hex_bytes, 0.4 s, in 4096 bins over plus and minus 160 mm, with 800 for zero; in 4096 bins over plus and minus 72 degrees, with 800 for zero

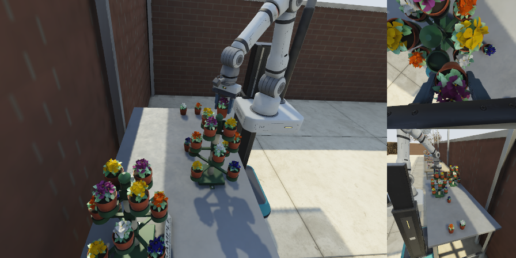R 162 413 800, -1 100 0, -82 -1 58, 53. Base. Camera 1506, 4 55 83, 100 -7 0

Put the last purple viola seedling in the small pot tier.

8856F581080080080089D800800800
